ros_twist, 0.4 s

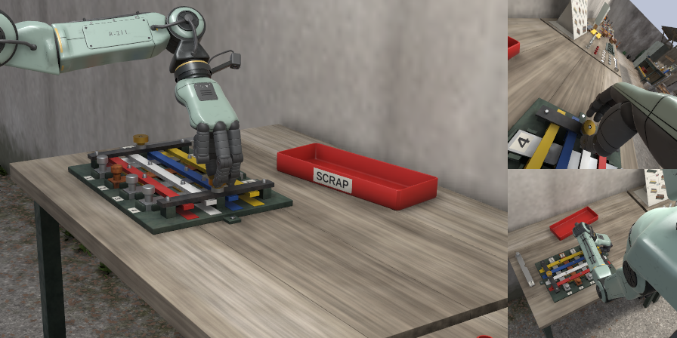R 548 -246 63, 0 0 -100, -26 -97 0, 39, tips 20 27 148, 31 84 150, 8 85 150, -13 48 80. Base. Camera -262 -1365 501, 59 75 -30, 78 -62 1

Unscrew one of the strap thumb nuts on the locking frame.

twist: {linear: {x: 0.000, y: 0.000, z: -0.015}, angular: {x: 0.00, y: 0.00, z: 0.00}}
gripper: {position: 0.010}
thumb: {thumb_x: 0.000, thumb_y: -0.003, thumb_z: 0.001}
index: {index_x: 0.000, index_y: -0.023, index_z: 0.000}
middle: {middle_x: 0.000, middle_y: -0.020, middle_z: 0.000}
ring: {ring_x: 0.000, ring_y: 0.000, ring_z: 0.000}
cmd_vel: {linear: {x: 0.000, y: 0.000}, angular: {z: 0.000}}
